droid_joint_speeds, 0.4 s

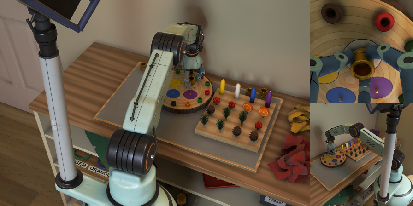R joints -8 59 55 -1 60 129, 651 92 57, 1 0 -100, -52 -86 -1, 25, tips 0 -19 146, 22 3 145, -15 15 146. Torso joints 296. Base. Camera -690 -456 1258, 64 35 -68, 45 -89 -4

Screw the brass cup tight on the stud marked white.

[-0.01, -0.06, -0.01, 0.00, 0.08, -0.03, 0.67, 0.000, -0.039, 0.004, 0.032, 0.024, 0.005, -0.037, 0.017, 0.004, 0.000, 0.000, 0.000, 0.000]
